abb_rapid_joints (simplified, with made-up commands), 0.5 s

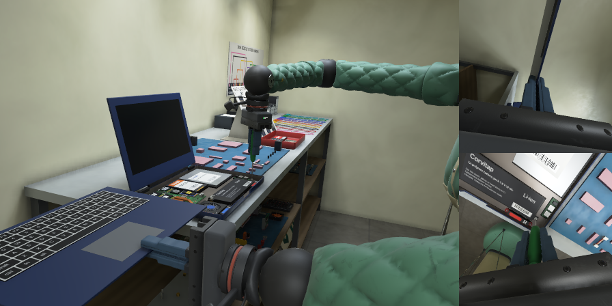R joints 93 29 -94 109 -89 86 -146, 696 12 110, 0 0 -100, 72 -70 0, 17. L joints 61 97 -94 122 -57 -40 49, 654 613 88, 100 0 0, 0 0 100, 3. Torso joints 602. Base. Camera 392 999 343, 35 -91 -23, -93 -37 6
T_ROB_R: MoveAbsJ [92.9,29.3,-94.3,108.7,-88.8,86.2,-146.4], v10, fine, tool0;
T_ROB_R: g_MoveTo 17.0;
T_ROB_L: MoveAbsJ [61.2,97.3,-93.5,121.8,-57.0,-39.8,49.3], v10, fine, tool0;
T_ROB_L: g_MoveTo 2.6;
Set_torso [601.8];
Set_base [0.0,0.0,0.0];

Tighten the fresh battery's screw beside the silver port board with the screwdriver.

T_ROB_R: MoveAbsJ [92.4,29.2,-94.6,108.8,-89.6,85.8,-143.9], v10, fine, tool0;
T_ROB_R: g_MoveTo 0.0;
T_ROB_L: MoveAbsJ [61.1,97.0,-93.8,121.6,-58.0,-40.5,50.0], v10, fine, tool0;
T_ROB_L: g_MoveTo 0.0;
Set_torso [604.1];
